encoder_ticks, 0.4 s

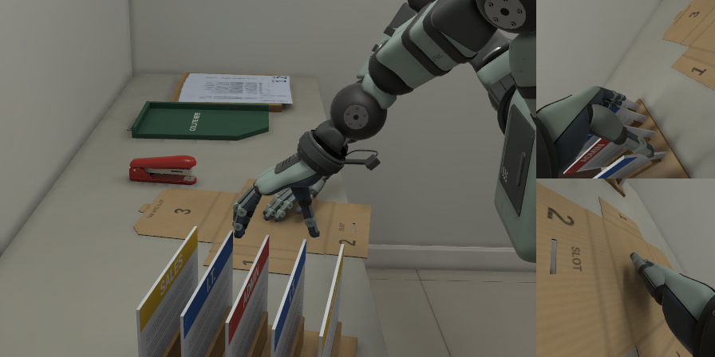R joints 140 47 -6 120 -9 -1 -76, 432 -270 -12, -1 6 -100, 79 62 3, 25, tips 46 87 63, 22 120 81, 3 130 84, -15 121 82. L joints 152 19 43 128 47 2 7, 458 117 156, 0 0 -100, -100 0 0, 81, tips 13 10 103, 18 -89 104, 3 -89 105, -11 -90 102. Torso joints 589. Base. Camera 386 961 579, 10 -92 -38, -99 -11 3
3641,2579,1981,3418,1942,2039,1178,25,46,87,63,22,120,81,3,130,84,-15,121,82,3776,2270,2542,3499,2578,2067,2133,81,13,10,103,18,-89,104,3,-89,105,-11,-90,102,589,0,0,2048

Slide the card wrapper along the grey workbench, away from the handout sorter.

3637,2574,1978,3414,1951,2032,1181,10,47,87,63,22,120,81,3,118,96,-14,120,84,3776,2268,2543,3498,2578,2066,2133,81,13,10,103,18,-89,104,3,-89,105,-11,-90,102,588,0,0,2048
